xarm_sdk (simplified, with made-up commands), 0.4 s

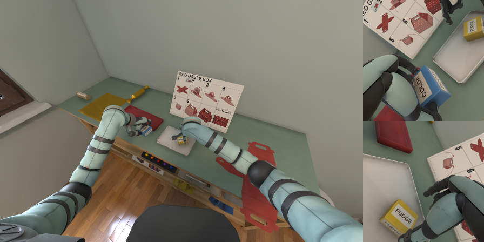R 511 31 76, 0 0 -100, 96 29 0, 52, tips 13 -5 104, 13 83 105, 5 37 63. L 492 233 122, 1 1 -100, -86 51 0, 32, tips 13 -10 92, 13 -72 97, 5 -37 54. Base. Head 4 44. Camera 105 7 626, 68 6 -73, 8 -100 0
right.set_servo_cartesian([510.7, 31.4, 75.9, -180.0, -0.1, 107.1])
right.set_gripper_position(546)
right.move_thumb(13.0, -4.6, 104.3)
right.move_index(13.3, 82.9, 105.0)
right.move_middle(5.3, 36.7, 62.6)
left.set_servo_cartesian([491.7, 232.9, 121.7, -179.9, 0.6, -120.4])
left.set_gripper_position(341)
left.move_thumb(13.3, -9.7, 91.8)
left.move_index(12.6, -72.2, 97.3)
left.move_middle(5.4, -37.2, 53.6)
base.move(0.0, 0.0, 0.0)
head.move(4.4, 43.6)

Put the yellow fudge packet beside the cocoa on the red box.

right.set_servo_cartesian([512.7, 30.6, 50.2, -179.9, -0.1, 107.6])
right.set_gripper_position(461)
right.move_thumb(13.0, 1.4, 99.3)
right.move_index(13.3, 76.9, 99.0)
right.move_middle(5.3, 36.7, 62.5)
left.set_servo_cartesian([491.7, 233.3, 121.8, -180.0, 0.5, -120.4])
left.set_gripper_position(189)
left.move_thumb(13.7, -15.8, 91.4)
left.move_index(13.8, -65.3, 97.1)
left.move_middle(5.3, -37.3, 53.5)
base.move(-0.1, 0.1, 0.0)
